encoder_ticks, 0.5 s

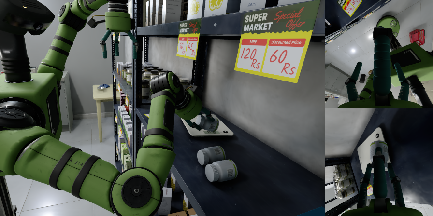R joints 69 37 -44 112 -130 85 -113, 600 -120 84, 74 27 -61, -1 -91 -41, 48. L joints 158 18 -113 82 -28 104 -122, 343 67 269, 0 0 -100, 0 -100 0, 102. Torso joints 847. Camera 249 -666 341, 32 89 -33, 94 -33 5
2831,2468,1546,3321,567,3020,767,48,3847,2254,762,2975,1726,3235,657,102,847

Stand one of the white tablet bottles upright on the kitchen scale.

2862,2271,1637,3023,617,3029,1060,34,3847,2255,762,2978,1726,3234,657,102,848
